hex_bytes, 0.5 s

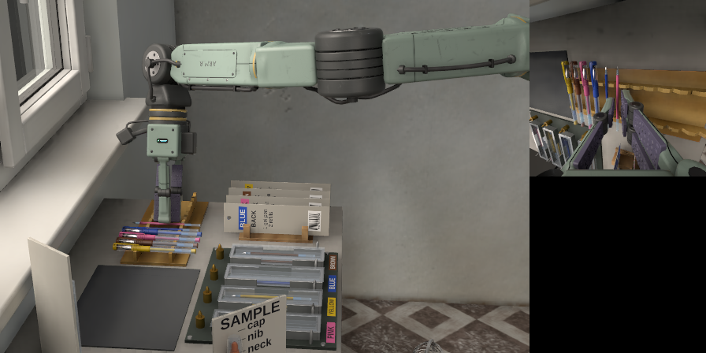R -166 600 1258, -3 94 -34, 9 34 94, 10. Base. Camera 633, 0 39 92, 100 0 0

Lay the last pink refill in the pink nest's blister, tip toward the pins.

805800837800800800FFF800800800
